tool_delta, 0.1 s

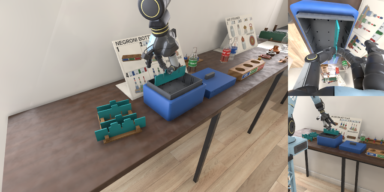R 94 275 605, 23 92 31, -63 -11 77, 0, tips 0 -11 175, 30 95 177, 0 9 177, -30 102 174. Camera 452, -2 56 83, 100 3 0

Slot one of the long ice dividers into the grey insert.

R502500502500499500500t500524487i500500499m500461475r500507495
